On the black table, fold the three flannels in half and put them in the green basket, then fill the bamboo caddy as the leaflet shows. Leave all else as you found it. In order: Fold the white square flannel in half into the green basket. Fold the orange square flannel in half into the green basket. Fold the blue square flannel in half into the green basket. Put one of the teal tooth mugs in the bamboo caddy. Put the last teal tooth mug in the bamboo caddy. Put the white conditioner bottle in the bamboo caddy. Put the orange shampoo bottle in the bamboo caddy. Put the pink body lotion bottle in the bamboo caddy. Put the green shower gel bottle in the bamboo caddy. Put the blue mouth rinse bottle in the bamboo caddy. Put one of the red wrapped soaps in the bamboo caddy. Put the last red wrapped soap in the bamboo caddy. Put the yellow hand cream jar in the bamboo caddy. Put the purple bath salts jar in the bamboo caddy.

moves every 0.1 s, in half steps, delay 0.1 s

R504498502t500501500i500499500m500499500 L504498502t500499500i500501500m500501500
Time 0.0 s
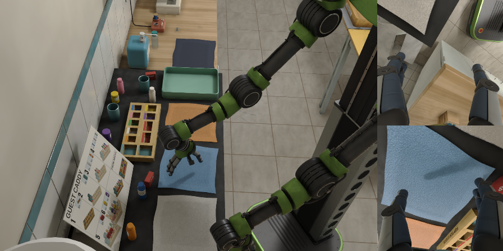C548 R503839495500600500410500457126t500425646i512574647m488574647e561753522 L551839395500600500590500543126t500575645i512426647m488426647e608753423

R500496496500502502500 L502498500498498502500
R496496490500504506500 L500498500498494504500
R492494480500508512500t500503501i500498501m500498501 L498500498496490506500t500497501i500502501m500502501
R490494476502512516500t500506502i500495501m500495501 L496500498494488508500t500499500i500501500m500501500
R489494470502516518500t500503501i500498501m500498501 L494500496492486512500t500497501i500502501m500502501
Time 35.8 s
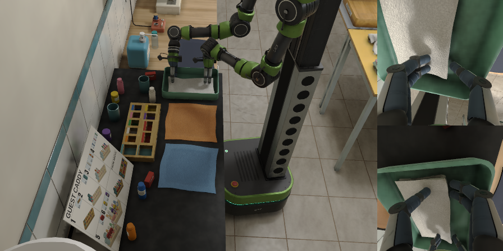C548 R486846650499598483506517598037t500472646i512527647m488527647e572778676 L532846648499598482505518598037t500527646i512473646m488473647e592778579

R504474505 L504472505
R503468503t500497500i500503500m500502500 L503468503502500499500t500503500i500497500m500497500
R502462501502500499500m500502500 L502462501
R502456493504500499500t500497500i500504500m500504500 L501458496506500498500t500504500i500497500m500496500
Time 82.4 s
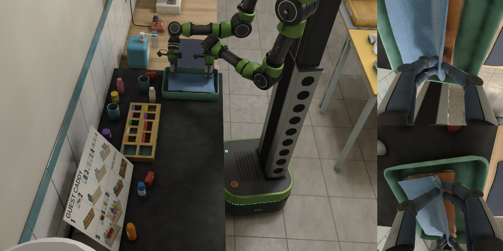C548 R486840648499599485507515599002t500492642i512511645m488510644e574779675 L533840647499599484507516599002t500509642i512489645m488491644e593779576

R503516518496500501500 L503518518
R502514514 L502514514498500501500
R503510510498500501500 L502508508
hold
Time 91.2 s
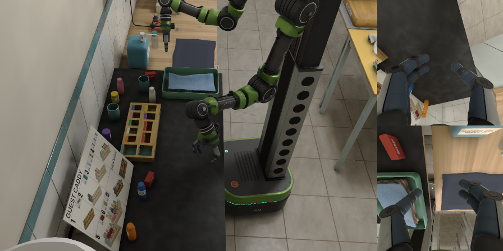C548 R475820688500600500496500600073t500454645i512545647m488545646e558774684 L525820493497600498581502441043t500530646i512471647m488470647e583776552

hold
L503496497501502498500
hold
hold
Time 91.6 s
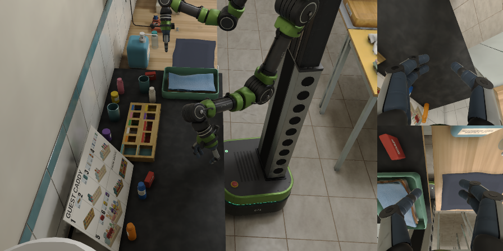C548 R475820688500600500496500600073t500454645i512545647m488545646e558774684 L525819491500600501579500439043t500530646i512471647m488470647e581776550

hold
hold
B501503499
B505509497
B511518494
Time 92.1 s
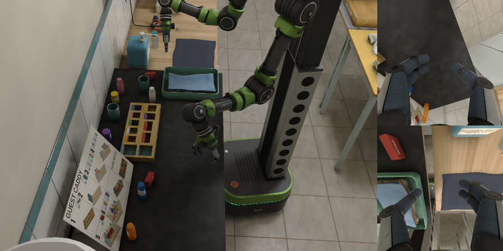C548 R475820687500600500496500600073t500454645i512545647m488545646e558774683 L524818491500600500579500439043t500530646i512471647m488470647e581776550

B516527491
B521536488
B526543486
B530549484
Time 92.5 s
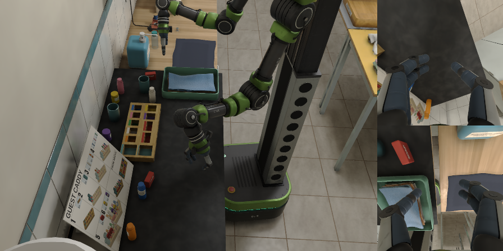C548 R471820677500600500499500600073t500454645i512545647m488545646e553774669 L513818478500600500577500436043t500530646i512471647m488470647e571776535

B532554482
B534557480
B535559480
B536559480
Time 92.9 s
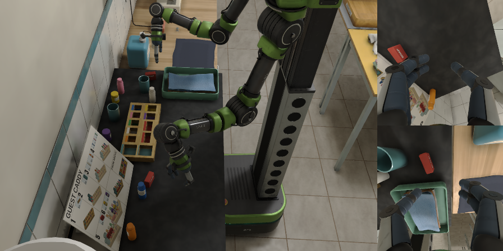C548 R464820661500600500504500600073t500454645i512545647m488545646e547774653 L496819461500600500574500433043t500530646i512471647m488470647e559776518

B535557480
B533554481
B530551483
B527545485
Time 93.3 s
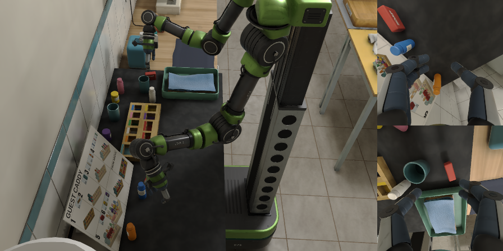C548 R453820642500600500510500599073t500454645i512545647m488545646e535774627 L473819440500600501569500428043t500530646i512471647m488470647e538776491

B523538487
B518530490
B512521493
B507512496
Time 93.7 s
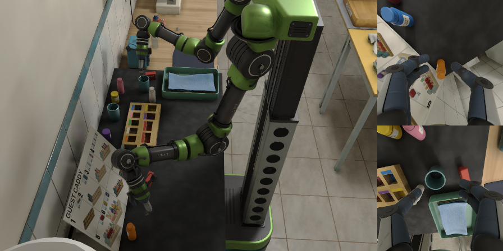C548 R448820633500600500514500599073t500454645i512545647m488545646e529774615 L461819430500600501567500426043t500530646i512471647m488470647e528776480

hold
hold
hold
hold
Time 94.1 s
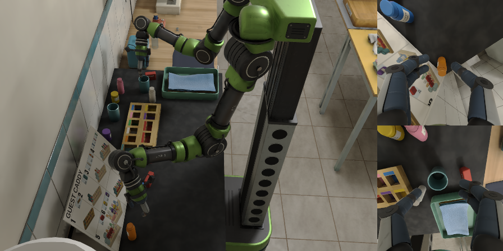C548 R448820633500600500514500599073t500454645i512545647m488545646e528774614 L461818431500600500567500426043t500530646i512471647m488470647e527776479

hold
hold
R502508495
R504516494
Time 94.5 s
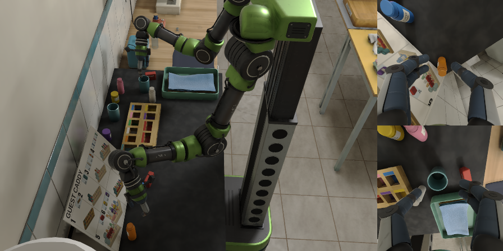C548 R447820632500600500514500599073t500454645i512545647m488545646e528774614 L460819430500600500567500426043t500530646i512471647m488470647e527776478

R504528491
R503532492
R502538495
R501542497
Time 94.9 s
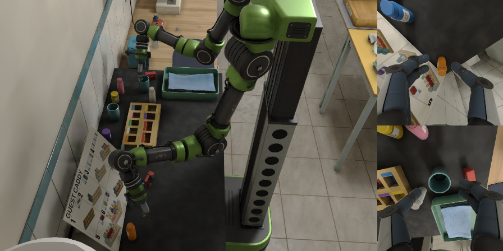C548 R448826631500600500514500599073t500454645i512545647m488545646e529774613 L461819430500600500567500426043t500530646i512471647m488470647e527776478

R501542497
R502540499
R502534499
R503530501
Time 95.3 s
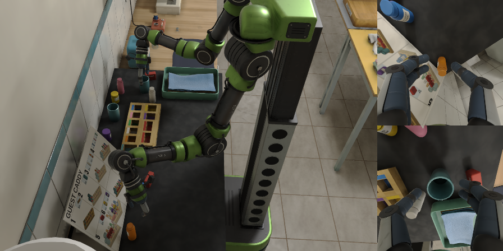C548 R448832631500600500514500599073t500454645i512545647m488545646e529775613 L460819430500600500567500426043t500530646i512471647m488470647e527776478

R503524501
R503522501
hold
hold
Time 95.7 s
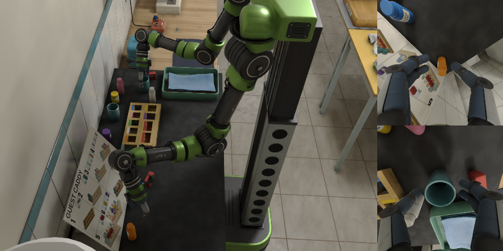C548 R448837631500600500514500599073t500454645i512545647m488545646e529774613 L461819430500600500567500426043t500530646i512471647m488470647e527776478

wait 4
R504500503
hold
hold
R503498501
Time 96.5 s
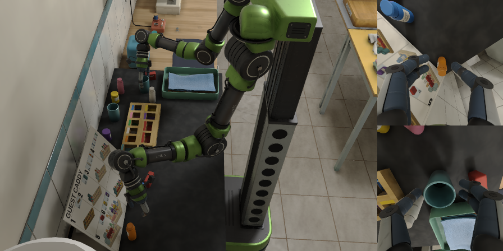C548 R448837631500600500514500599073t500454645i512545647m488545646e529774613 L461819430500600500567500426043t500530646i512471647m488470647e527776478

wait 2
Rt500505500i500495500m500495500
hold
Rt500505500i500495500m500495500
Rt500505500i500495500m500495500
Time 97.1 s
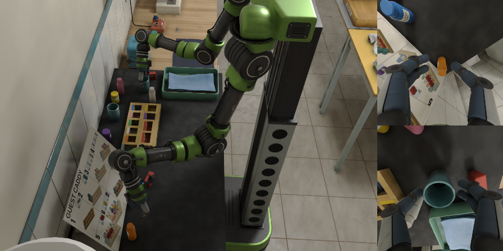C548 R448837631500600500514500599065t500459645i512540647m488540647e529774613 L461819430500600500567500426043t500530646i512471647m488470647e527776478

Rt500505500i500495500m500495500
Rt500505500i500495500m500495500
Rt500505500i500495500m500495500
Rt500499500i500495500m500495500
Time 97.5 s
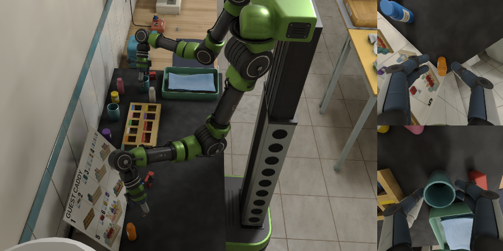C548 R448837631500600500514500599055t500463645i512535647m488535647e529774613 L461819430500600500567500426043t500530646i512471647m488470647e527776478

Rt500499500i500495500m500495500
Rt500498500i500495500m500495500
Ri500495500m500495500
Ri500499500m500495500
Rt500503500i500499500m500499500
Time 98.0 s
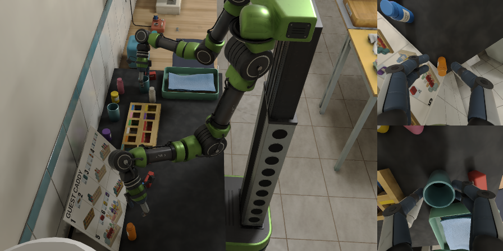C548 R448837631500600500514500599051t500462645i512530647m488530647e529774613 L461819430500600500567500426043t500530646i512471647m488470647e527776478

Rt500508499i500496499m500497499
Rt500513498i500492498m500494498
Rm500493498
Rt500512498i500490498m500491498
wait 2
R503488501
R503476501
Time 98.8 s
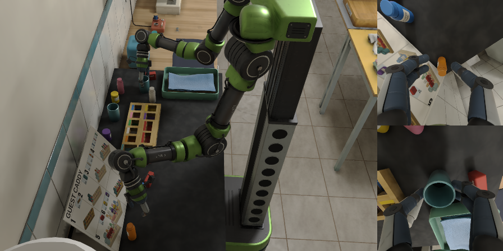C548 R448837631500600500514500599048t500464645i512530647m488529646e529775613 L461819430500600500567500426043t500530646i512471647m488470647e527776478

R502464499
R497458495
R491456482501498502500
R485456470501496502500
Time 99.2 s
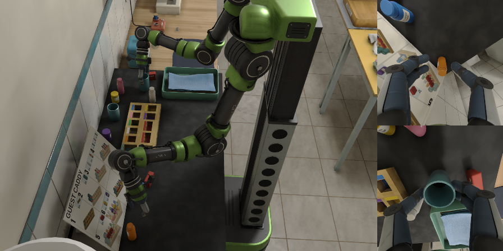C548 R448832631500600500514500599048t500464645i512530647m488529646e529775613 L461819430500600500567500426043t500530646i512471647m488470647e527776478

R483460453501492502500
R481468440500490500500
R484478429501490497500
R487486421500490496500
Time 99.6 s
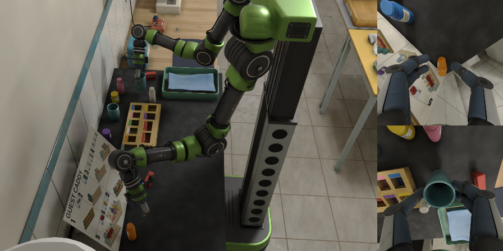C548 R444825621500600501509499600048t500464645i512530647m488529646e527774610 L460819430500600500567500426043t500530646i512471647m488470647e527776478

R490492415500490496500
R491496412500490496500
R491496412499492498500
R493498412499492498500
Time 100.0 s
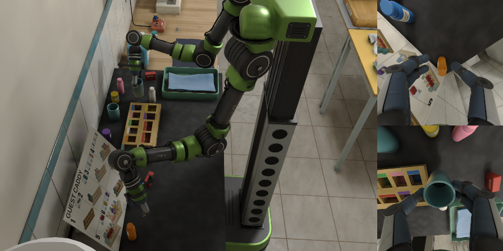C548 R442824606502600501503499600048t500464645i512530647m488529646e526774607 L460819430500600500567500426043t500530646i512471647m488470647e527776478

R492498410500492500500
R494498409500490500500
R496496408499490503500
R497496407497490504500
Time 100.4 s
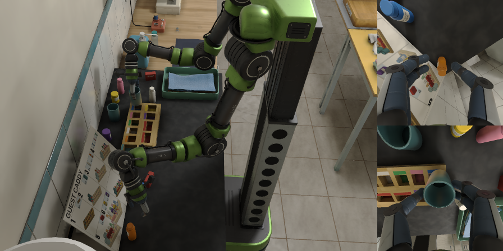C548 R440824591502600502497498600048t500464645i512530647m488529646e525774602 L460819430500600500567500426043t500530646i512471647m488470647e527776478

R500496403497490504500
R500496403497490504500
R502496402497488504500
R503496404498488505500
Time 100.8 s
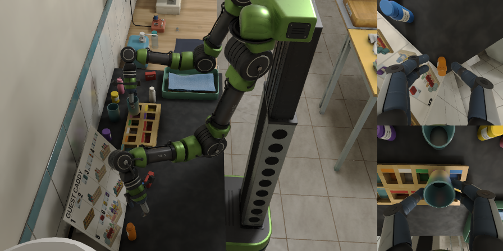C548 R440824574500600501491499600048t500464645i512530647m488529646e524774598 L461819430500600500567500426043t500530646i512471647m488470647e527776478

R504498406497488504500
R502498411497490504500
R500500417498490501500
R501500423498492501500
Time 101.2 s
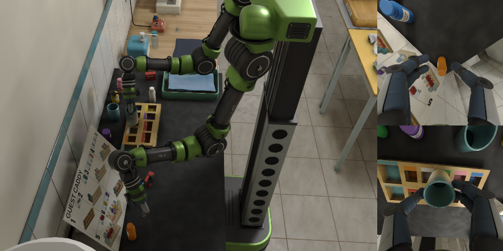C548 R440824560499600500485500599048t500464645i512530647m488529646e523773594 L461819430500600500567500426043t500530646i512471647m488470647e527776478

R502502429498492501500
R500502435498492501500
R500504439
R500504444500494500500
